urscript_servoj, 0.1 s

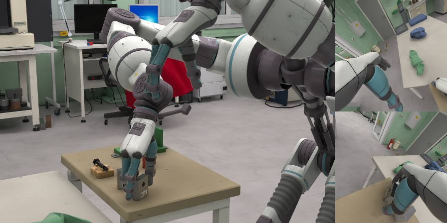R joints -31 143 61 108 68 -50 66, 799 -63 32, 0 0 -100, 96 27 0, 53, tips 22 8 153, 21 109 154, 8 54 93. L joints 133 32 -64 87 65 -98 48, 859 109 319, 0 0 -100, -100 0 0, 119, tips 22 14 152, 30 -130 154, 6 -130 154. Torso joints 287. Camera 1656 807 524, -72 -65 -24, -67 74 0
servoj([-0.5385, 2.4929, 1.0639, 1.8763, 1.1950, -0.8734, 1.1458]) # right
rq_move(141) # right
set_thumb([0.022, 0.008, 0.153]) # right
set_index([0.021, 0.109, 0.154]) # right
set_middle([0.008, 0.054, 0.093]) # right
servoj([2.3266, 0.5532, -1.1122, 1.5230, 1.1267, -1.7044, 0.8384]) # left
rq_move(0) # left
set_thumb([0.022, 0.014, 0.152]) # left
set_index([0.030, -0.130, 0.154]) # left
set_middle([0.006, -0.130, 0.154]) # left
set_torso([0.287])

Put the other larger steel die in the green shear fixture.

servoj([-0.5389, 2.4922, 1.0633, 1.8776, 1.1929, -0.8733, 1.1477]) # right
rq_move(147) # right
set_thumb([0.022, 0.011, 0.153]) # right
set_index([0.021, 0.107, 0.154]) # right
set_middle([0.008, 0.054, 0.092]) # right
